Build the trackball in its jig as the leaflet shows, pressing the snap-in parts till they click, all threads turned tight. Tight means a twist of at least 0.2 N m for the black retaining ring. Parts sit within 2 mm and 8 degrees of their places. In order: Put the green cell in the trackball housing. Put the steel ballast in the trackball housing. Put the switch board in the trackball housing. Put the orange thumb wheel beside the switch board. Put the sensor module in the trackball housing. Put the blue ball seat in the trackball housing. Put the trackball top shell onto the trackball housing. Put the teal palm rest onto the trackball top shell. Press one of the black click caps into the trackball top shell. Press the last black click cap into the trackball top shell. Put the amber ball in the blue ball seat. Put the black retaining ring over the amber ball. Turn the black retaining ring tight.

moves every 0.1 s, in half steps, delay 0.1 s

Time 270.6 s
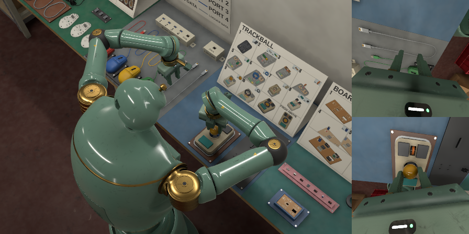C558 R499870460499600499589500454038e544811403 L458863519500600500427500431036e388813537

R499520497
R498522499
R500520500
R500514500
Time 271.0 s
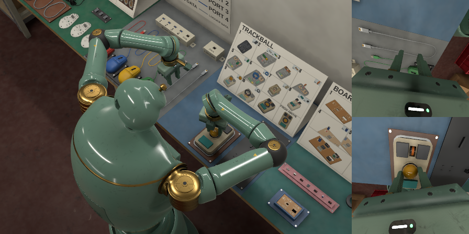C558 R499874460499600499588500453038e544813403 L458863519500600500427500431036e388813537

R498508499
R498502499
hold
hold
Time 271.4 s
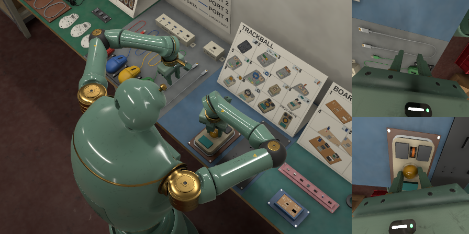C558 R499877460499600499588500453038e544815403 L458863519500600500427500431036e388813537

R501498498500500500510
R501498498500500500507
hold
hold
hold
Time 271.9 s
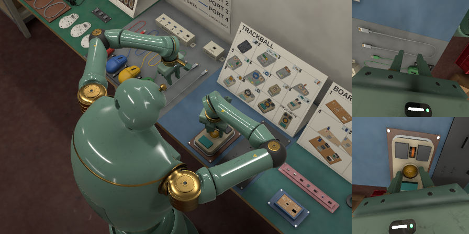C558 R499876460499600499588500453045e544815403 L458863519500600500427500431036e388813537

hold
R498496499
R498492499
R500480500
R500470500
R499462497
